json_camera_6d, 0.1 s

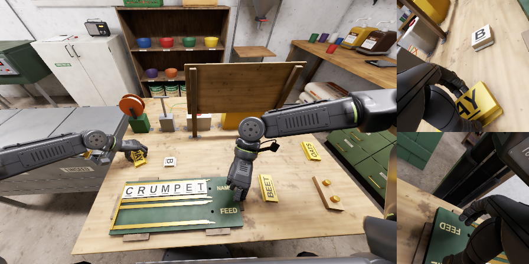R 132 181 432, -1 68 73, -29 70 -65, 56, tips 13 5 105, 20 74 106, 6 74 105, -8 34 55, -18 33 50. L -273 116 607, 0 69 73, -85 39 -37, 42, tips 13 -9 105, 20 -63 106, 5 -64 106, -8 -34 55, -18 -33 50. Base. Camera 539, 0 -69 -72
{"right": {"position": [0.132, 0.181, 0.432], "rotation": [0.956, 0.220, -0.195, -0.294, 0.697, -0.655], "gripper": 0.056, "thumb": [0.013, 0.005, 0.105], "index": [0.020, 0.074, 0.106], "middle": [0.006, 0.074, 0.105], "ring": [-0.008, 0.034, 0.055], "little": [-0.018, 0.033, 0.050]}, "left": {"position": [-0.273, 0.116, 0.607], "rotation": [0.534, 0.614, -0.582, -0.846, 0.388, -0.367], "gripper": 0.042, "thumb": [0.013, -0.009, 0.105], "index": [0.020, -0.063, 0.106], "middle": [0.005, -0.064, 0.106], "ring": [-0.008, -0.034, 0.055], "little": [-0.018, -0.033, 0.050]}, "base": [0.000, 0.000, 0.000]}

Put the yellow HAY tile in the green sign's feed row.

{"right": {"position": [0.135, 0.180, 0.433], "rotation": [0.953, 0.222, -0.205, -0.302, 0.693, -0.655], "gripper": 0.056, "thumb": [0.012, 0.005, 0.105], "index": [0.020, 0.073, 0.106], "middle": [0.005, 0.074, 0.105], "ring": [-0.009, 0.034, 0.055], "little": [-0.018, 0.033, 0.050]}, "left": {"position": [-0.274, 0.116, 0.608], "rotation": [0.534, 0.614, -0.582, -0.846, 0.388, -0.366], "gripper": 0.025, "thumb": [0.014, -0.028, 0.103], "index": [0.020, -0.057, 0.105], "middle": [0.005, -0.056, 0.104], "ring": [-0.008, -0.034, 0.053], "little": [-0.018, -0.033, 0.049]}, "base": [0.000, 0.000, 0.000]}
